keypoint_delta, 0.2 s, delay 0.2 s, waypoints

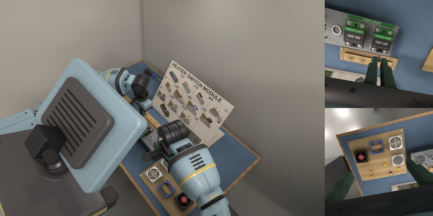R 49 734 346, 0 100 0, -64 0 77, 110. L -70 868 695, 1 100 0, -63 0 77, 8. Base. Camera 973, 3 76 64, 100 -4 0

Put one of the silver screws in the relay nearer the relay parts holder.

R501500500 L500510498501500494491500506 B500500500
